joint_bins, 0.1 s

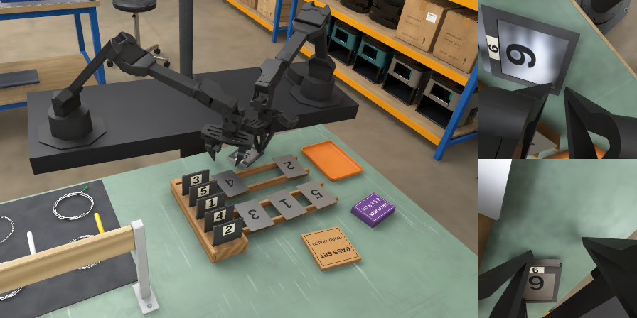R joints 49 42 62 7 78 -94, 388 -55 14, -12 5 -99, -62 -79 3, 66. L joints 55 31 83 -10 60 92, 372 75 17, 19 -1 -98, -53 84 -11, 18. Camera 1298 -453 785, -71 35 -61, 38 92 8

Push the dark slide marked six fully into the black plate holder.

124 125 132 134 127 125 255 128 128 128 128 128 128 85
